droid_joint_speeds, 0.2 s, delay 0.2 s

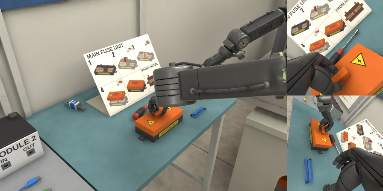R joints 39 91 -71 128 55 -29 23, 385 -306 160, 0 0 -100, 87 50 0, 48, tips 12 9 104, 18 70 105, 3 70 105, -11 70 102, -23 72 92. L joints 73 7 -112 80 34 -52 85, 526 -78 72, 0 -2 -100, -95 32 -1, 13, tips 13 -25 104, 17 -51 105, 4 -51 105, -10 -50 102, -24 -47 92. Torso joints 883. Base. Camera 201 678 648, 40 -76 -51, -89 -47 -1

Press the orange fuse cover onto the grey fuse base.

[0.00, 0.00, 0.00, 0.00, -0.02, 0.00, 0.01, 0.40, 0.000, 0.000, 0.000, 0.000, 0.000, 0.000, 0.000, 0.000, 0.000, 0.000, 0.000, 0.000, 0.000, 0.000, 0.000, -0.02, 0.00, 0.00, -0.02, 0.00, 0.01, -0.01, 1.00, -0.001, 0.035, 0.012, 0.002, -0.022, 0.008, 0.001, -0.008, 0.004, -0.003, -0.005, 0.002, 0.000, 0.000, 0.000, 0.002, 0.000, 0.000, 0.00]
